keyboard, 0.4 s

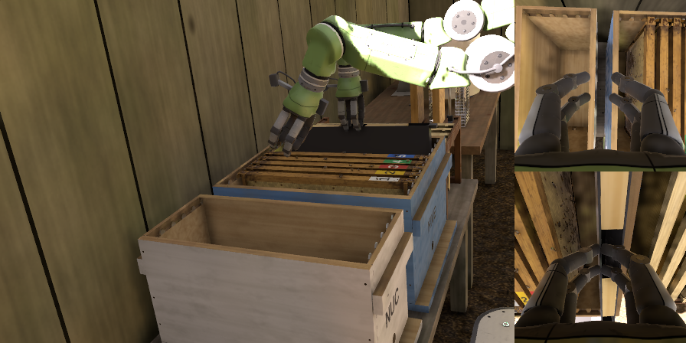R 226 427 1504, 0 100 0, 45 0 89, 0, tips 18 -6 146, 18 7 146, -18 6 146, -18 -6 146. L 18 340 1125, -44 87 23, 46 0 89, 30, tips 18 23 147, 18 -23 146, -18 -23 147, -18 23 146. Base. Camera 1276, -5 33 94, 99 13 0

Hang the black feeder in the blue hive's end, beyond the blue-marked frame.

R> f37 thumb 0 -1 1
